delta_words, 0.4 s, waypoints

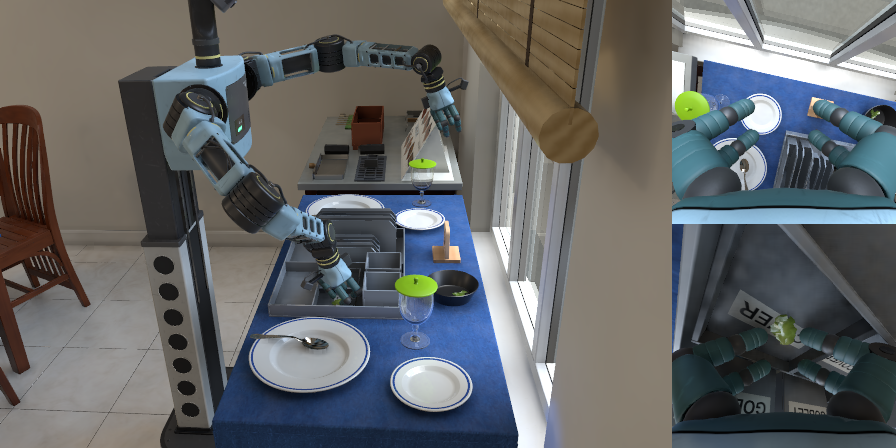R -11 826 1314, 26 95 17, -55 0 84, 27, tips 19 -22 109, 19 21 109, -19 22 109, -19 -22 109. L 313 496 1689, 34 94 4, 10 0 -100, 54, tips 19 35 118, 19 -35 118, -19 -35 118, -19 35 118. Base. Camera 1591, -2 42 91, 100 4 0

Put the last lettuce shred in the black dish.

R down 3 tipaway 0 close 10t500506500i500495500m500493500r500506500 L right 1 open 1t500500500i500500500m500500500r500500500 B500500500
